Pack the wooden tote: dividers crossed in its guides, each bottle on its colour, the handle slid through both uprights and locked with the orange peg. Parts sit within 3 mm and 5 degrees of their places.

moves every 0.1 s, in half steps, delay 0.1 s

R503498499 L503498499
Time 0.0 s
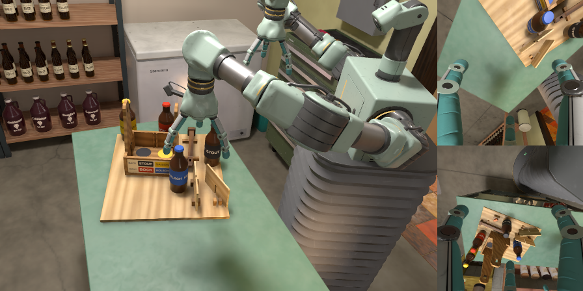C537 R548616515500600500499500400142t500418647i571541647m429541647e558584578 L498632424500600500501500600142t500582647i571459647m429459647e553583380

R503492499 L503492499
R503480499e498482499 L503478499e495484504
R504460500e498464499 L504460502e495464504
R504440500e500444500 L504438502e496444507
R504426500e501432498 L504426502e498434508
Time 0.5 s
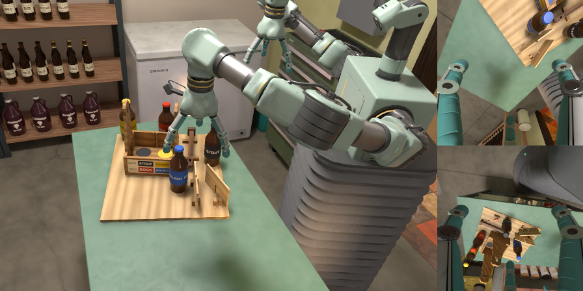C537 R548614515500600500499500400142t500418647i571541647m429541647e558582578 L498630424500600500501500600142t500582647i571459647m429459647e553581380

R504426502e503432499 L504426500e498434508
R502430501e501436498 L504430500e496438507
R502438501e498440499 L503438499e495442506
R503448499e496450500 L502448501e494448504
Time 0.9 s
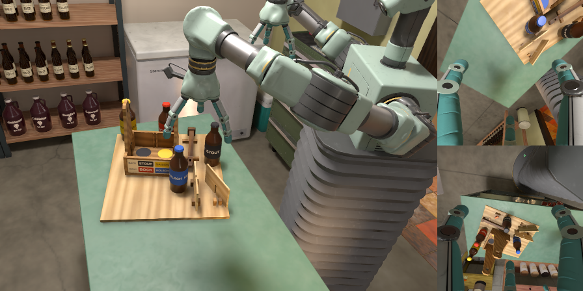C537 R549603515500600500499500400142t500418647i571541647m429541647e559572578 L498619424500600500501500600142t500582647i571459647m429459647e553570380

R503466499e493464501 L502466501e493464501
R503482499
hold
hold
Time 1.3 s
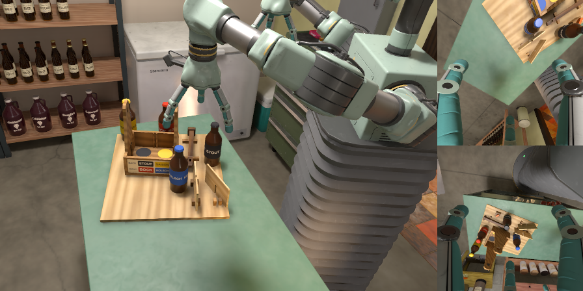C537 R548597515500600500499500400142t500418647i571541647m429541647e558565578 L498612424500600500501500600142t500582647i571459647m429459647e553563380

L503496499
hold
hold
hold
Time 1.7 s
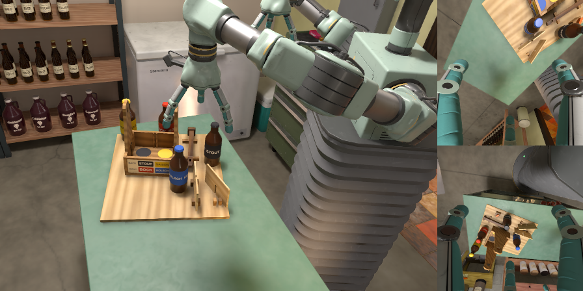C537 R548597515500600500499500400142t500418647i571541647m429541647e558565578 L498613424500600500501500600142t500582647i571459647m429459647e553563380

B500497505
B500492514
B501485527
B501478540
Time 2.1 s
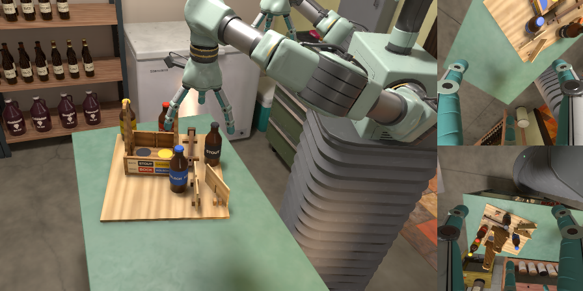C537 R547597514500600500501500400142t500418647i571541647m429541647e557565578 L499613422500600500499500600142t500582647i571459647m429459647e554563380

B502471552
B502465562
B503460570
B503457577
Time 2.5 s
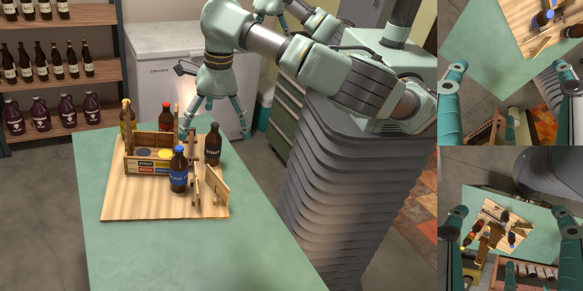C537 R542597513500600500516500401142t500418647i571541647m429541647e543565578 L508612415500600500484500599142t500582647i571459647m429459647e567563381

B504455582
B504454584
B504453584
B504454583
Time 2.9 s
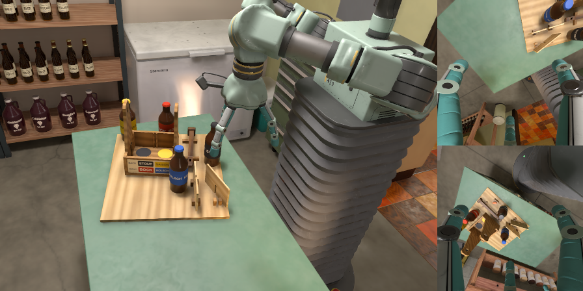C537 R534597509500600500538500408142t500418647i571541647m429541647e520565572 L523612406500600500462500593142t500582647i571459647m429459647e588563385

B503456579
B503459573
B502463565
B502469556
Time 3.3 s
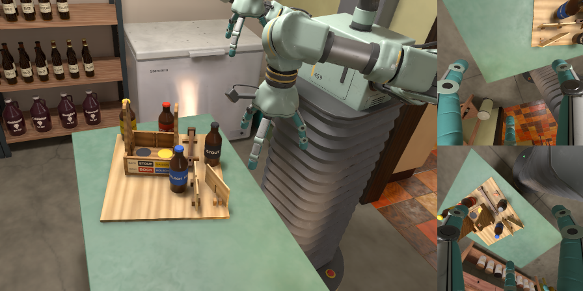C537 R527597504500600500557500418142t500418647i571541647m429541647e500565562 L538612401500600500443500582142t500582647i571459647m429459647e607563395

B501475545
B501482533
B501489520
hold
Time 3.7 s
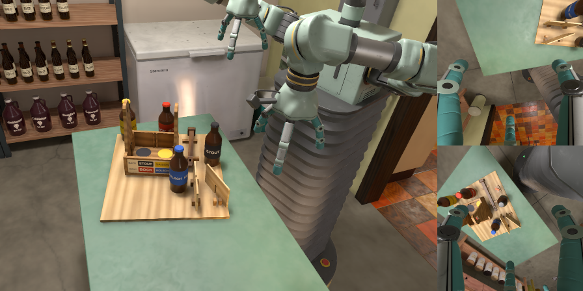C537 R523597500500600500566500425142t500418647i571541647m429541647e489565554 L547612399500600500434500575142t500582647i571459647m429459647e617563402

hold
hold
hold
hold
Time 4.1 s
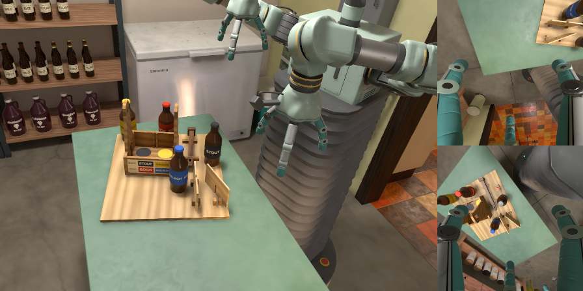C537 R524597499500600500567500426142t500418647i571541647m429541647e488565553 L548612398500600500433500575142t500582647i571459647m429459647e618563403

hold
hold
hold
hold
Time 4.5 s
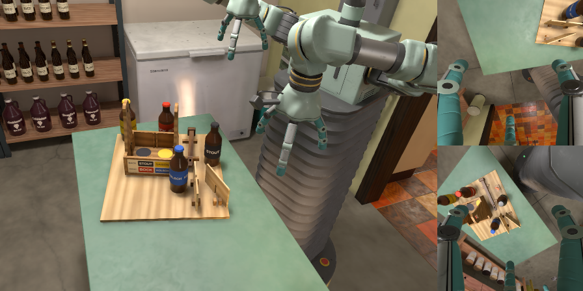C537 R523597500500600500567500426142t500418647i571541647m429541647e488565553 L548612399500600500434500575142t500582647i571459647m429459647e618563403

hold
R498512495500496500500t500506500i495497500m505497500 L504498500
R493530487499490502500t500512500i490494500m510494500 L505498498
R482562473499482502500i490494500m510494500 L508498497500498500500
R476590459500476504500t500509499i491495499m509495499 L507498495
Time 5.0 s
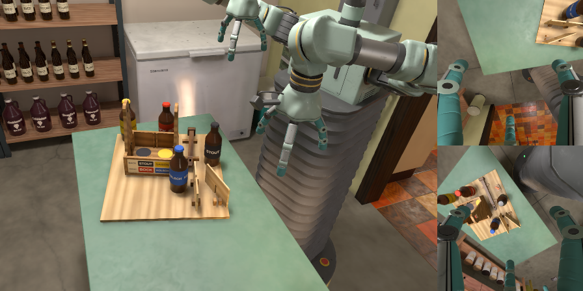C537 R523598499500600500568500426136t500424647i566538647m434538647e487566553 L548612399500600500434500575142t500582647i571459647m429459647e618563403

R471614447500470504500t500506500i491495500m509495500 L510498494
R469630437500466504500t500506500i490495500m510495500 L510496494500498500500
R468634432500464504500t500506500i490494500m510494500 L511496492500496500500
R469636425500460504500t500507500i490494500m510494500 L510496494
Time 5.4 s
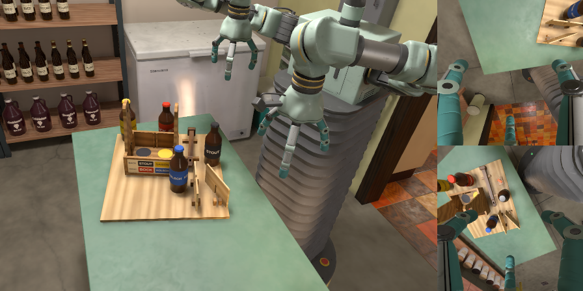C537 R519614492498600500577502436112t500434647i554531647m446531647e485575549 L549612397500600500433500574142t500582647i571459647m429459647e619563403

R470632422499458506500t500507500i490494500m510494500 L513498493500496500500
R471630416499456506500t500508500i490494500m510494500 L513498493
R473626412501452507500t500508500i490494500m510494500 L513498493500496500500
R473620408501450507500t500509500i490494500m510494500 L513496493
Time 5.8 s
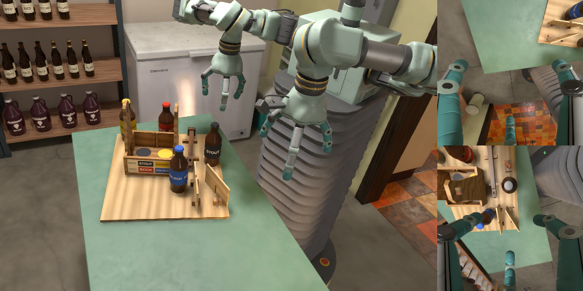C537 R514634480496600500589504454088t500443647i543525647m457525647e483586541 L550612396500600500431500573142t500582647i571459647m429459647e620563402

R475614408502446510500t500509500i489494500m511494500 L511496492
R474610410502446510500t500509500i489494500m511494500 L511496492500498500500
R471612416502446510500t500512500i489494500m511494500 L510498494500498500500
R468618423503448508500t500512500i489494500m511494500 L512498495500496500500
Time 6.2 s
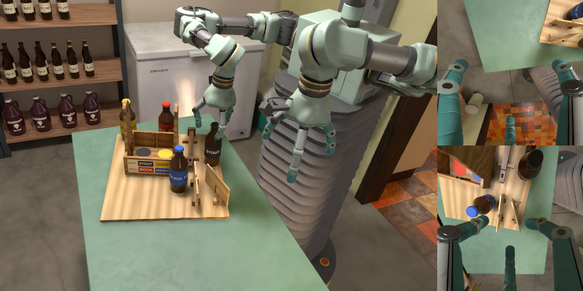C537 R509652465492600500598508480063t500453647i531518647m469518647e486595530 L552612394500600500430500572142t500582647i571459647m429459647e622563402

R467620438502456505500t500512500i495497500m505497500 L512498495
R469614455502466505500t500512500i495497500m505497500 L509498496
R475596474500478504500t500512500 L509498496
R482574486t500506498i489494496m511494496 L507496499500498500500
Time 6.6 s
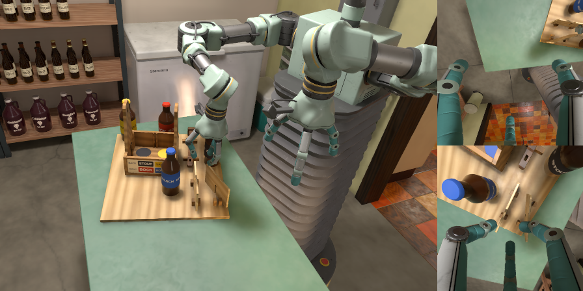C537 R504671454489599500599511505039t500468647i522513647m478513647e489604522 L553612393500600501429500571142t500582647i571459647m429459647e623564401

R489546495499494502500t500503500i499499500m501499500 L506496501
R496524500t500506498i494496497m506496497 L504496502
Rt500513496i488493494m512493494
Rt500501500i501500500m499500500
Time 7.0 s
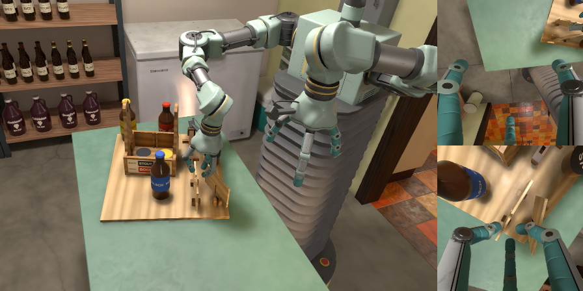C537 R502680452488599499599512510026t500475646i517510646m483510646e490610520 L554612392500600501429500570142t500582647i571459647m429459647e624564401

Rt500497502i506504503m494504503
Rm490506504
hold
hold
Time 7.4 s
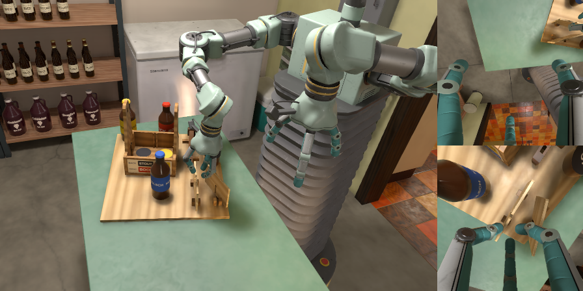C537 R502681452488599499599512510026t500477646i517510646m483510646e490610520 L554612392500600501429500570142t500582647i571459647m429459647e624564401

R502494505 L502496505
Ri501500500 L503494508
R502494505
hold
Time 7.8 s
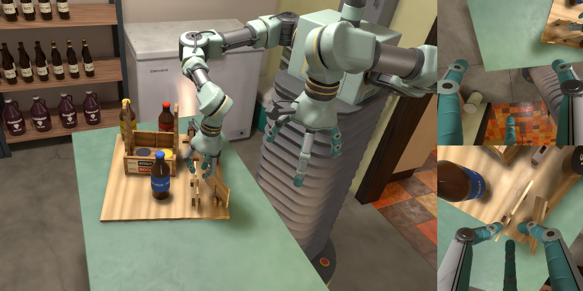C537 R502681452488599499599512510030t500477647i520511647m480511646e490610520 L554612392500600501429500570142t500582647i571459647m429459647e624564401

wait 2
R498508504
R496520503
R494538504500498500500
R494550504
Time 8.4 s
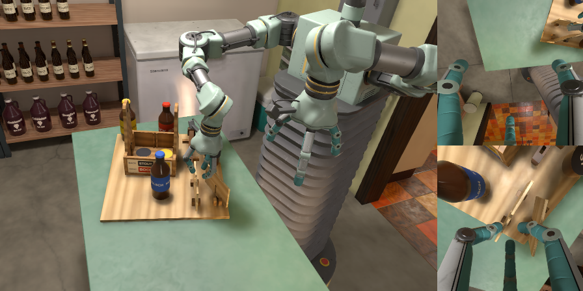C537 R502681453488599499599512510030t500477647i520511647m480511646e490610521 L554612393500600501429500570142t500582647i571459647m429459647e624563401

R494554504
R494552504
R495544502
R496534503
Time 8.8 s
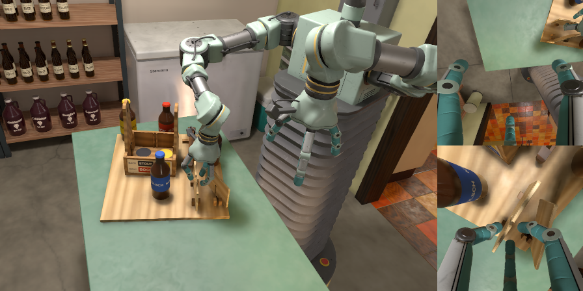C537 R500689453488599499599512511030t500477647i520511647m480511646e491615520 L554612393500600501429500570142t500582647i571459647m429459647e624563401

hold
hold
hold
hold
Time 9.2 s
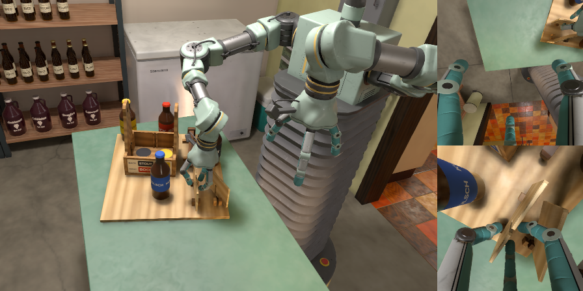C537 R500694453488599499599512511030t500477647i520511647m480511646e491618520 L554612393500600501429500570142t500582647i571459647m429459647e624563401

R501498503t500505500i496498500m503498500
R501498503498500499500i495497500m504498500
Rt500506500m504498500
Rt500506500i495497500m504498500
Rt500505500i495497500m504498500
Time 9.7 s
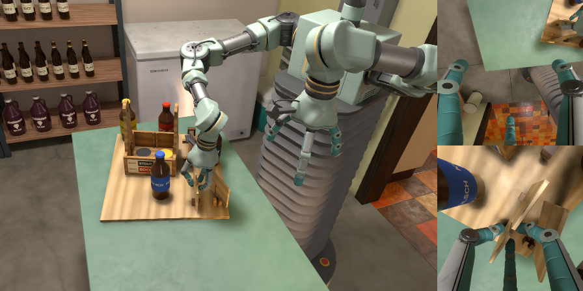C537 R500694452488599499599512511022t500482647i516509647m483510646e491619521 L554612393500600501429500570142t500582647i571459647m429459647e624563401

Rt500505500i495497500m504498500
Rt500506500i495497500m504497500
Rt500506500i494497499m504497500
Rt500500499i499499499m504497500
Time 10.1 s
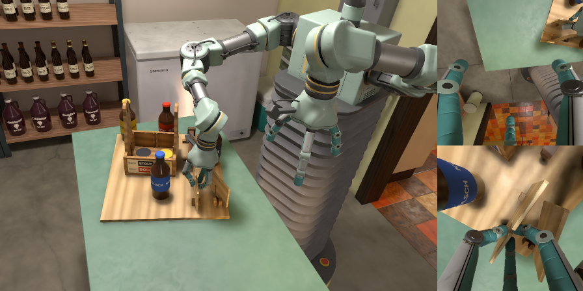C537 R500694453488599498599512511011t500487647i512507648m487508647e491619521 L554612393500600501429500570142t500582647i571459647m429459647e624563401

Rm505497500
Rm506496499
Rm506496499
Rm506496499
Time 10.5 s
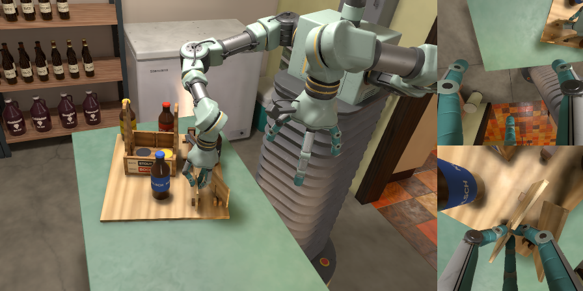C537 R500694453488599498599512511010t500486647i511506647m490506648e491619521 L554612393500600501429500570142t500582647i571459647m429459647e624563401

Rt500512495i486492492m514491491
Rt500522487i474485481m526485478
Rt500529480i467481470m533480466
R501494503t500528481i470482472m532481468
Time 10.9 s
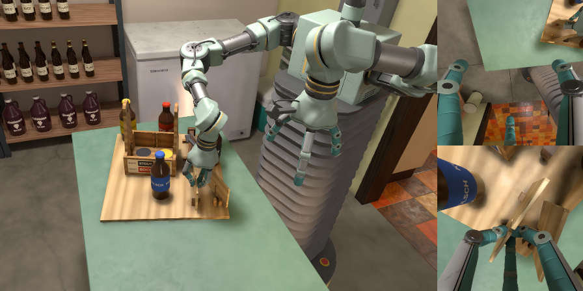C537 R500694452488599498599512511003t500487646i506505645m494504647e491619521 L554612393500600501429500570142t500582647i571459647m429459647e624563401

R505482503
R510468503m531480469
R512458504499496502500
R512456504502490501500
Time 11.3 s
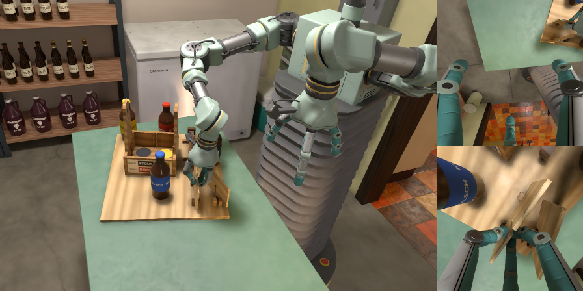C537 R501693452489599498599512511001t500489645i505505644m495505646e491618521 L554612393500600501429500570142t500582647i571459647m429459647e624563401

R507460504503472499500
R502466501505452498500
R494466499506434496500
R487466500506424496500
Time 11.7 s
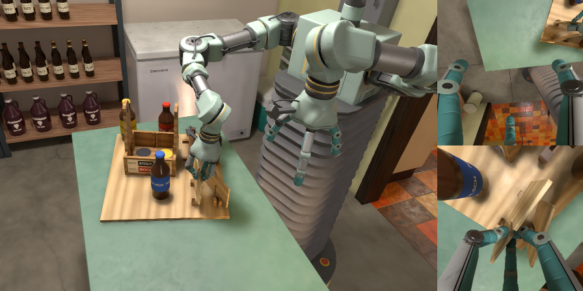C537 R502687453489599498597511522001t500489645i505505644m495505646e490613521 L554612393500600501429500570142t500582647i571459647m429459647e624563401

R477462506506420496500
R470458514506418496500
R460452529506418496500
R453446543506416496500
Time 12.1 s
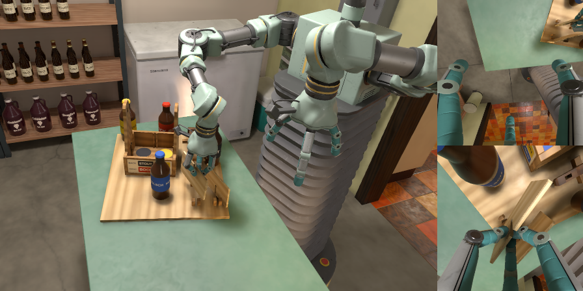C537 R499682453491600498581508558001t500489645i505505644m495505646e489607522 L554612392500600501429500570142t500582647i571459647m429459647e624563401

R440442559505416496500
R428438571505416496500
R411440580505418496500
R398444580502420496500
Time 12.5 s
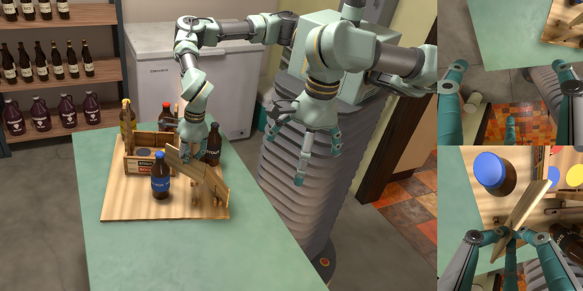C537 R491674460494600498549505587000t500489645i505505644m495505646e485600530 L554612392500600501429499570142t500582647i571459647m429459647e624563401

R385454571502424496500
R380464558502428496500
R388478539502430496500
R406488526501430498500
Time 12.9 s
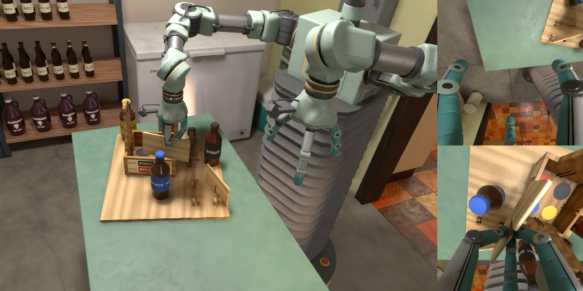C537 R474667471498600497510503599000t500489645i505505644m495505646e482594542 L554612393500600501429500570142t500582647i571459647m429459647e624563401

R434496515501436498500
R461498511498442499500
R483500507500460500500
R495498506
